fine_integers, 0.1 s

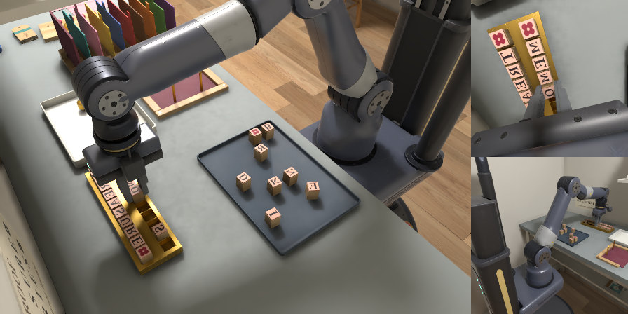R 602 -27 836, 0 1 -100, -100 1 0, 19. Base. Camera 706 423 1390, -39 -55 -74, -82 58 0
60237,-2694,83576,-22111,22259,116,1911,0,0,0

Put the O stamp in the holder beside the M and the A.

60231,-2644,82836,-22113,22259,114,1509,3,1,0
